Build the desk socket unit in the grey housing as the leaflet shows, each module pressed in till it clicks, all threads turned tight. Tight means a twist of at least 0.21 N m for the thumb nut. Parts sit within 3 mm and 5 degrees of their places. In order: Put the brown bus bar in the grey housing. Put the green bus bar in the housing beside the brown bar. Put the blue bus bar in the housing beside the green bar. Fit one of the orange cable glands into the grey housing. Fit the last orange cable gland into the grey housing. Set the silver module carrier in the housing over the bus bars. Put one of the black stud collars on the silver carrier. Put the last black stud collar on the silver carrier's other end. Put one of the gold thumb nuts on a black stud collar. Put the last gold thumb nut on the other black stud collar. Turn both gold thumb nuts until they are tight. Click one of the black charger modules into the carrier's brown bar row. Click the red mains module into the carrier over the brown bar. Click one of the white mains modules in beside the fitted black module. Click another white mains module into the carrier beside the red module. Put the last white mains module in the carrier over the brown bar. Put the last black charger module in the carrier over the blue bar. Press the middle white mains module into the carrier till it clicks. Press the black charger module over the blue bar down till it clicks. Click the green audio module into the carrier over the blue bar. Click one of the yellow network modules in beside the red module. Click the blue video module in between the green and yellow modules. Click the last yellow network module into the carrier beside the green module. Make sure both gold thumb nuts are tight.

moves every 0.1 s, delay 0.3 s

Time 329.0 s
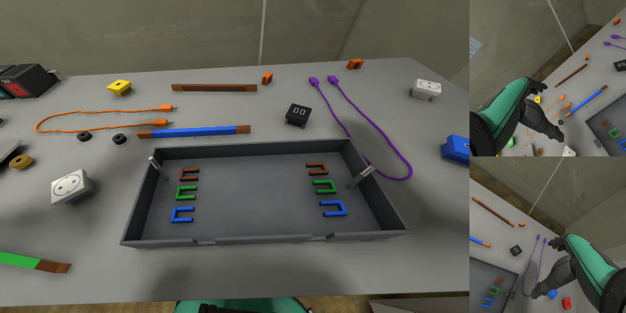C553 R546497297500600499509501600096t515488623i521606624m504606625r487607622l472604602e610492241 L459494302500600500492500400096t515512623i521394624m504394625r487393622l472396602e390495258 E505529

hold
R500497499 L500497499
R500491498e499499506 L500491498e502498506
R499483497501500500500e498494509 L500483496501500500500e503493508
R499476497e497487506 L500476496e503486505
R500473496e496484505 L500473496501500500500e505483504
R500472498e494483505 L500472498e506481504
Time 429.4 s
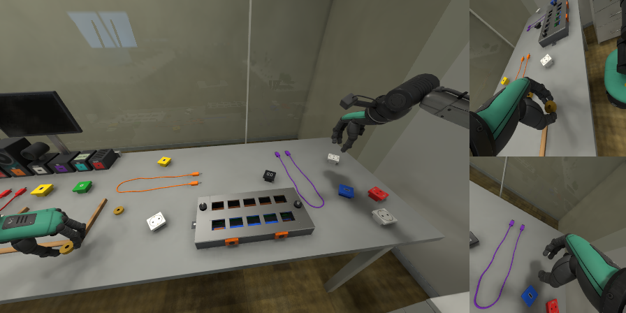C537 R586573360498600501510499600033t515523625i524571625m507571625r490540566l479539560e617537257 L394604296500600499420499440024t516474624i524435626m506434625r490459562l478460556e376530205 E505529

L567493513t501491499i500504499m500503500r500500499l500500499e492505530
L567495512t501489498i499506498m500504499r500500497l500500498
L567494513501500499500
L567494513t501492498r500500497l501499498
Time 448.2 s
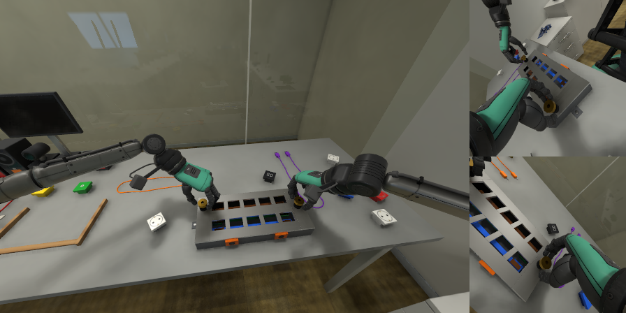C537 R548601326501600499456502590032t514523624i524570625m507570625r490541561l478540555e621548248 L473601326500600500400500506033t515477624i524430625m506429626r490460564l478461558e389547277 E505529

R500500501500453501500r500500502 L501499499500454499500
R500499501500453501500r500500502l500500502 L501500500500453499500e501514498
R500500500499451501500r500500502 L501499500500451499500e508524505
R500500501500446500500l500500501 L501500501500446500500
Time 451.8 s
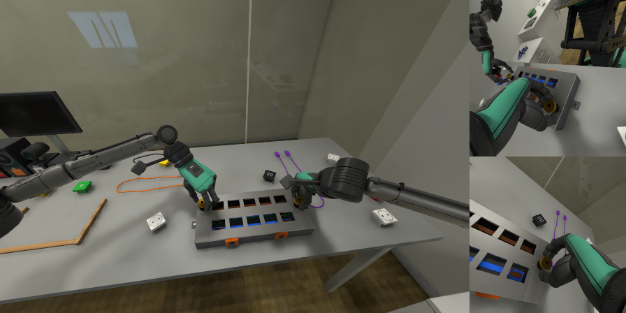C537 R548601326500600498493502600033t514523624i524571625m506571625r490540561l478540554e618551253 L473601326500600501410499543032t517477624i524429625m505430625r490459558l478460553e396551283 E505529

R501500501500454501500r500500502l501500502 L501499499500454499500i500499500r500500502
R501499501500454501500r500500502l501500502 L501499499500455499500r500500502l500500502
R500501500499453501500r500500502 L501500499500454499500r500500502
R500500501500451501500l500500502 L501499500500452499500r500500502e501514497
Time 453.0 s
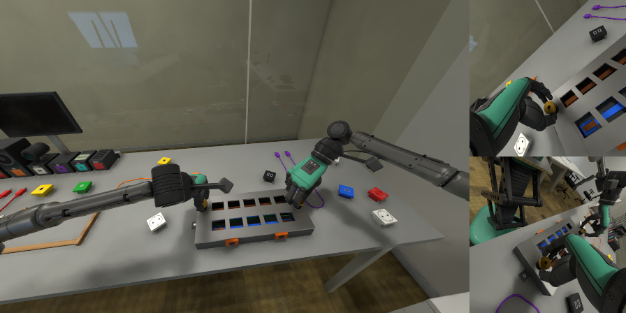C537 R548601326498600500418499443026t515526624i524567626m506567625r490540566l479539560e607550269 L473601326502600500508500400028t515475624i524432625m506432625r490460565l479461560e391559274 E505529

Rt504536484i497480493m499482492l501500497 Lt503471490i498513496m499514494r500500497l501500497
R500500499500502500500r500500497 L500500500499502500500t504465484i498516494m499518491
R500500499500512500500i497479493r500500497l501501498 L500500500500512500500t503469487i498513496m500516493r500500497l501499497
R500500499500526500500l501500498 L499500499500525500500t502476491i499510497m500514495r500500497
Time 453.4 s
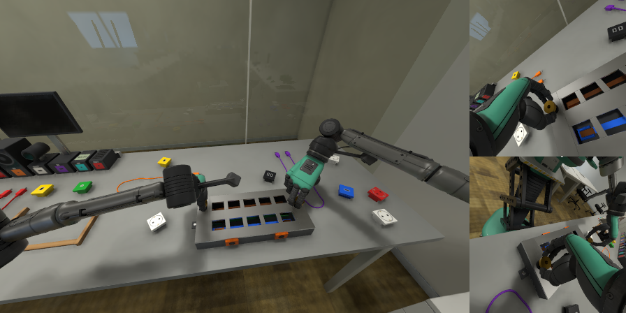C537 R548601326499600499425499434021t515530623i524566625m506565624r490540564l478539558e603550273 L473601326501600501520501402022t516472624i523435625m506434625r490460565l479461559e396562278 E505529

R500500499500542500500t505531487i498481494m501486494r500500497l500500498e528498471 L499500499500542501500t501472489i498512496m500516494l500500498
R500500499500554500500t505528489i499484495m501488495r500500497l500500498 L500501500500554501500t501471488i498513495r500500497l500500498
R501500499500556500500t504523492i499487496m500491497l500500498 L500501500501557500500t500472489i498513496m499516493l500500498e476475476
R501500499500553500500t504517494i499490497m500493497r500501497l500501498 L499500500501553499500t500475491i499511497m499514494r500499497l500499498
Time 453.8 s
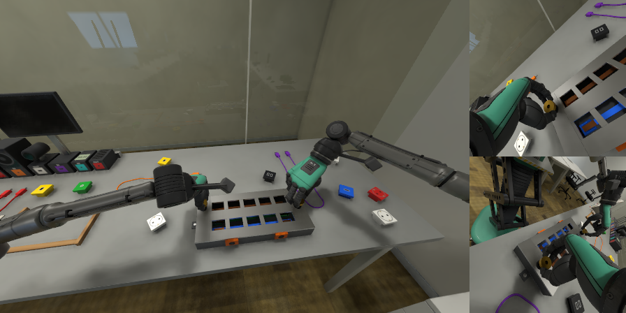C537 R548601326499600499411499454020t514530624i523566625m505564624r490540561l479540555e606551270 L473601326501600500497500400020t517470624i523436624m506435625r491460561l479460555e392560275 E505529

R500500499500550500500t504512497i499493498m500495498l500501498 L499500500501550499500t499477492i499510498m499513495l500499498
R500501499500548501500t504508498i499494499m500496499 L500501501500548499500t499479492i499510497
R500500499501547500500t504510497i499493498r499501499l500501499 L500501501500547499500t498482494i499508498m500510496r499499499l500499499
R500500499501546500500t504516496i498491498m500493498r499502499 L500501501500547500500t498484495i499506498m500509497l500499499
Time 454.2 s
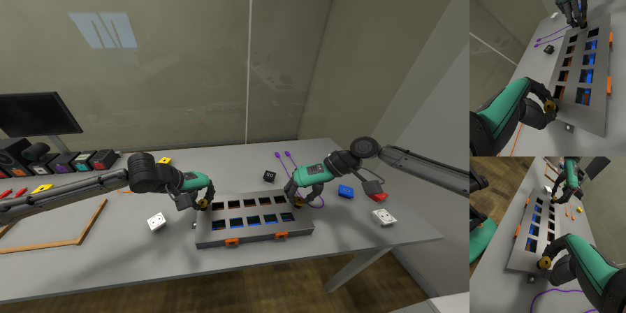C537 R549601326500600499404500528021t514530624i524566625m506565625r490540558l479540553e618548255 L473601326500600500429500430020t517470624i524436625m506435625r491459558l479460553e383552267 E505529

R500501500500546500500t504518495i498489497m500491497 L500501501501547500500t498486496i499504499m500508497r499499499
R499501500500547500500t505524491i498486495m500488495 L500501501500548500500t497487496r500499499
R499501500500552499500t505523492r500501500 L500501502500552500500t497485496i499505499r500498499e530508532
R499500500500557499500t505520493i498488496m499491496 L500501502500557500500t498478492i499509497m499512495
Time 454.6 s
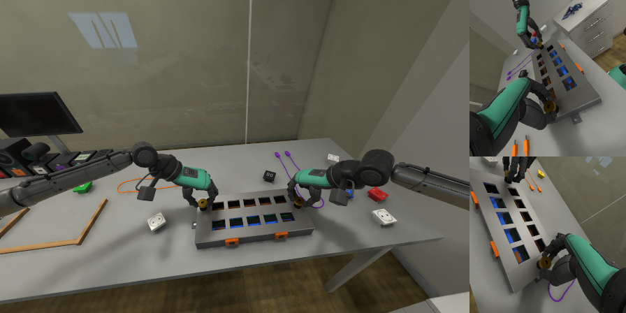C537 R548601326499600499441500581021t514530624i524566626m506565625r490542556l478542551e622546247 L473601326500600500401500488020t517471624i524437625m506435625r490458557l478458551e385552270 E505529

R499500500500561499500 L501501502500561500500t499474490i498511496m499514494e542499538
R499500501500561499500t504515496i498491498m500493498e468516545 L501501501500561500500t499480493i499508497m500510496
R499500501500551499500t501505499i499497500m501498500 L501501501500551501500t499494499i499502500m500503499
R499499501500537499500t499500500i501500500m501501500 L502501501500538501500t500501500i500499500m500499500
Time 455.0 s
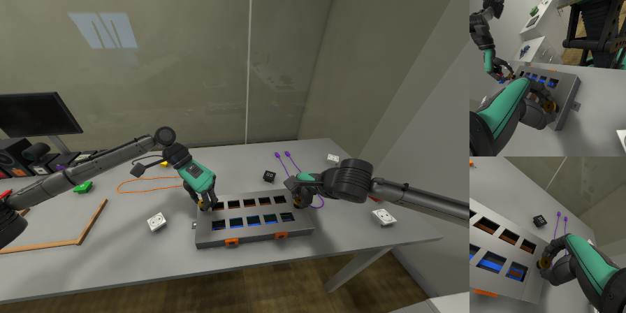C537 R548602326499600499511501599020t514530624i525566625m506565625r490543556l478542551e619549252 L473601326501600501419500559020t517471624i524436625m506435625r490457556l478458551e396556282 E505529

R499500500500521499500t500499500i501501500m500502500 L502501501500521501500t500502500i500498500m500499500
R500500500500506499500t501499500i500502500m500502500 L501501500500507500500t499502500i500498500m500498500
R500500500500490499500t501498500i500503500m500502500 L500500500500490500500t499502500i500498500m500498500
R500500500500475499500t501497500i500504500m500503500 L500500499500475500500t499503500i500497500m500497500e482500490
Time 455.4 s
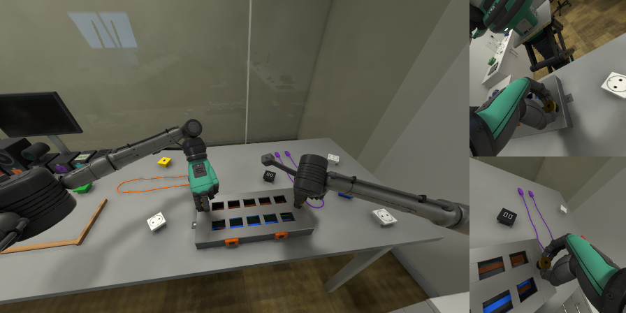C537 R548601326498600499568502573023t513528624i525566626m507566625r490543556l478542551e608555266 L473601326501600500470500595023t518472624i524434625m506434625r490457556l478458551e410555292 E505529

R501500500500458500500i500502500 L500500499500458500500
R501499500500445500500t501497500r500499502l500499501e532482460 L500499499500446500500m500498500r500501501
R501499499500440500500i499500500m500501500r500497504l501497503 L499499499499440499500t499501500r500502504l500501501
R500499498500440500500r500498506l501498505 L499499499500440499500l501502505
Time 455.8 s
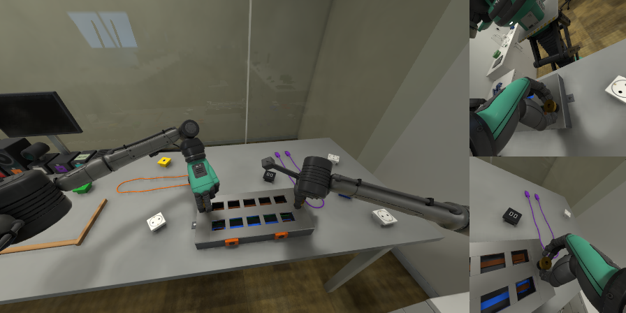C537 R548602326499600499552501585029t514525624i525570626m506569625r490543556l478542551e609555265 L473601326500600501451500587029t517475624i524431625m506431625r490457556l478458551e409555291 E505529

R501499500500445501500r500500504l500499503e514485476 L499500499500445499500t499501500i500499500r500501507l500502504e464490466
R501499501501450502500r500500503l500500502 L500499499500450499500r500501505l500500504
R502499502501453502500r500499503l500500502 L501499499500453498500r500501505l500501504
R501500501500454501500r500499503l501499502 L501499499500454499500r500500502l501501504
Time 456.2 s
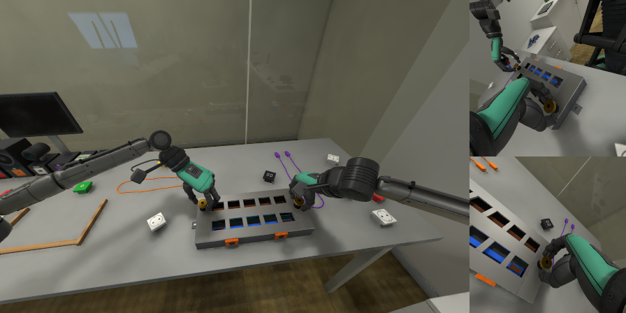C537 R548602326501600498472502596032t514523624i524570626m506570625r490540561l479539555e620548250 L473601326499600500403499524031t516476624i524430625m506430625r490459559l479460554e393555279 E505529

R500499501500454501500r500500502l501500502 L501499499500454499500r500500502
R500500500500453501500r500501502l501500502 L501500499500453499500
R500500501500450500500 L501500499499451499500e502517496
R500500501500447500500l500500501 L500499500499448500500e511530504
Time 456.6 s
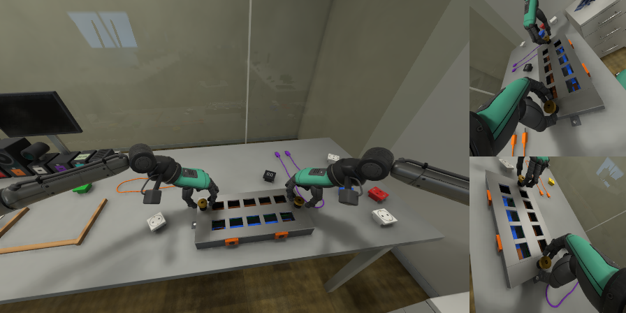C537 R548601326500600499419501559032t514523624i524570626m506570625r490540565l479539558e622545248 L473601326500600500409500459032t516477624i524429625m506430625r490460565l479461559e384550268 E505529

R499499501500443500500 L500500501499443500500
R499499500500443500500t501503500i500496500m500497500e467502542 L500499502500442500500t499498500i500502500m500503500
R499500500500451500500t501505500i500494500m500495500 L500499501501450500500t499497500i500504500m500505500
R500499500500467500500 L500499500500466501500
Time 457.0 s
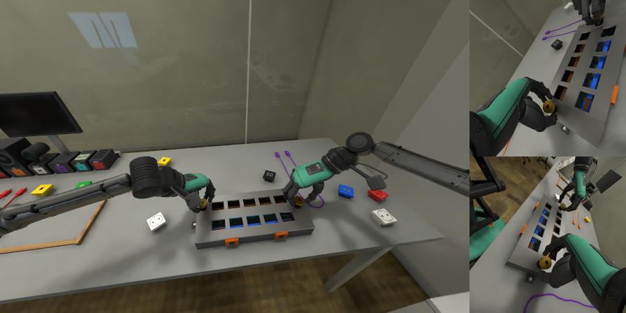C537 R549601326499600499400499492032t514523624i524570626m506570625r490541566l479539559e616549258 L473601325501600499457500410032t516477624i524429625m506430625r490460566l479461559e384555266 E505529

R501500500500494499500t500504500m500497500 L500500500500494501500t500497500i500504500m500504500
R501500500500520499500t500507499i499496499m500498499r500500499 L500500500500520501500m501500500
R501500499500543499500t501519494i498489496m499492496r500500497l500501498e527497471 L499500499500542501500t501500500i500499500m500501499
R501500499500555499500t503530488i497483494m499485493l501500497 L500500498500554501500t501485496i499505498m500507497r500500498l500500499
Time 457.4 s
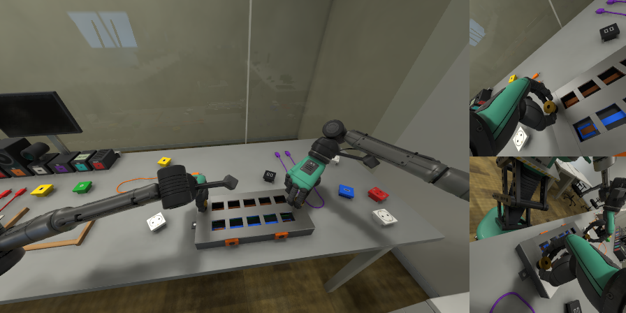C537 R548601326498600499422498438025t516526624i524566626m506566625r490541566l479539559e605550271 L473601326501600501515500401026t515475624i524433625m506433625r490460566l479461559e395565275 E505529

R500500499500556500500t504532486i497482494m499484493r500500497l501501497 L500500499500556500500t503473491i498512496m499515494r500500497l500500497
R500499500501553501500t504534485i497480493m499482492r500500497l501501497 L500500500501553499500t504465485i497517494m499519492l501500497e485479488
R500499500501550501500m499481492r500500497e520489468 L499499501501550499500t503468486i498515495r500500497
R500499500501548500500t504531487i497482494m500483493r500500497l500500498 L499499502500548499500t502466485i498516495m500519492r500500497l501499497
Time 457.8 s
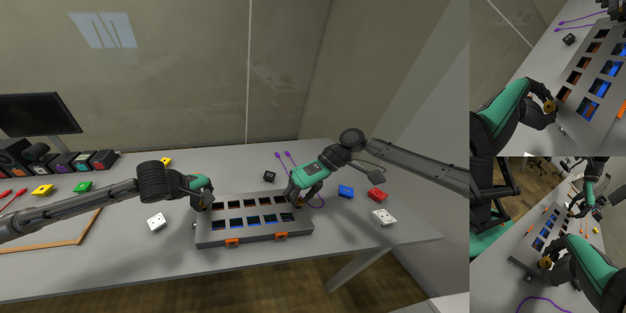C537 R549602326501600499400500493021t515530624i524565625m506566624r490541564l479539557e613549262 L473602326500600500456500410021t516471623i524435624m506434625r490460565l479461559e386559268 E505529

R500499500500547500500t503524491i497486496m501488496r500500497l500500498 L499499502500546500500
R500500500500546501500t502517495i498490497m501491497l500500498 L500500502500546500500t500469486i498515495m500518492r500500497l500500498
R500500500500546501500t501511497i498492498m500494498r500501497l500501498 L500500502500546500500t498474489i498512496m499515493l500500498
R500500500500548500500t501507498i499494498m500495498l500501498 L500500502500548500500t497480493i498508497m499511495r500499497l500500498
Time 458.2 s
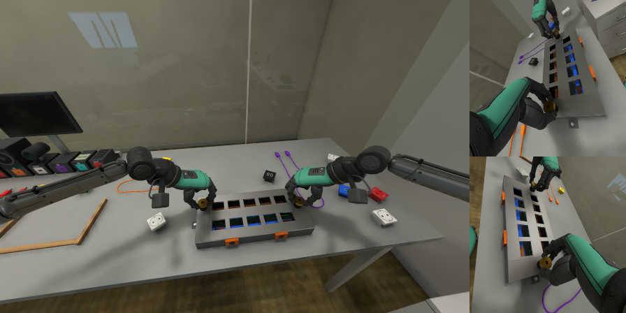C537 R548602326500600499419501559020t515530624i524564625m505565625r490541560l479540554e621546250 L473601326500600500409500459019t518470624i524437624m506436625r490460561l479461555e383553266 E505529

R500500501500552499500t501504499i499496499m500496499 L501500502500552500500t496486496i498505499m499509497l500499498
R500500501500556500500t502503499m500497499r499502499 L501500502500555500500t495489497i499504499m500507498r500499498
R500500501500559500500t502507498i499495498m500495498r499501500l500500501 L501501502500559501500r499499498l500499499e541498537
R500500500499559499500 L501501501501560501500t496492498i499503499m500505498r500499499
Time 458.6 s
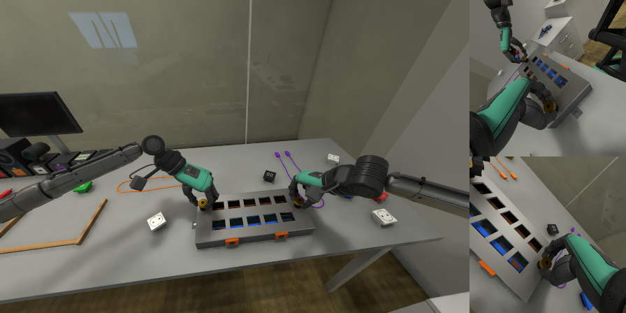C537 R548602326499600499472501596022t514529624i524565626m506566625r490541557l478541552e622546248 L473601326501600500403500524020t518470624i524436625m506435625r490459558l479460552e390557275 E505529

R500500500499551499500t500503500i500499500m500498500r500499500l501500500 L501500501500551501500t499497499i500501500m500502499r500500501
R500499500499538499500t499499500i500501500m500501500r501499500l500500499e474509529 L502500501500537501500t501500500i499500500m499500500l500501501e528493519
R500499499499521499500t500499500i500502500m500502500 L502500501500521501500t500501500i500499500m500499500
R500500499499506499500t500498500i500503500m500502500 L501500500500506501500t499502500i500499500m500498500
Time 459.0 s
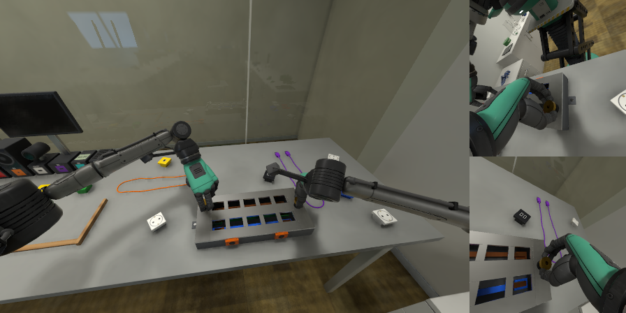C537 R548602326499600500550501587022t515528624i524564625m506566625r490542557l478541552e613552261 L473601326501600501450500587021t518472624i524436625m506435625r490458556l478459551e405557288 E505529

R501501499499489499500t500498500i500503500m500503500 L500500500500489501500t499502500i500499500m500498500e493495498
R501500499500475500500t500496500i500504500m500504500 L499500499500475501500t499504500i500497500m500496500r500501501l501500501
R501499499500458500500i500504500m500502500r500499502l501499502 L499500499500458500500t498504500i500495500r500501504l501501503
R500500499500446500500t501498500r499500503l501498502 L500500498499446500500t497503500r500501504
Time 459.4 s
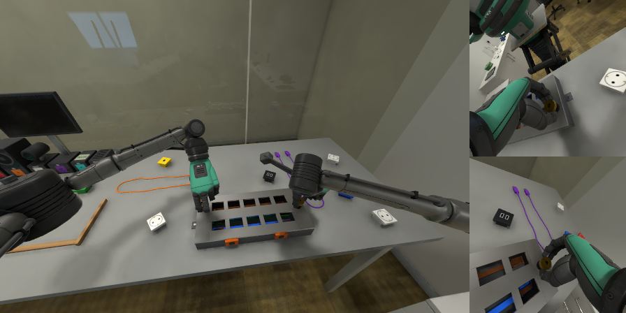C537 R548602326499600499569501572027t514526624i525567625m506568625r491541557l478541551e607554268 L473601326501600500471500596026t519474624i524433625m506433625r490459558l478460552e412556293 E505529

R500500499500441500500i499501500r500499503l501499505e529483459 L499499499499441499500i500499500
R500500499500442501500l500499503 L499499499499442499500t498500500r500500502l500499504
R501499500500446501500r500500502e514484476 L499499499500446499500r500500502
R501499501501450501500r500500502l500500502 L500499499500451499500r500500502l500500503
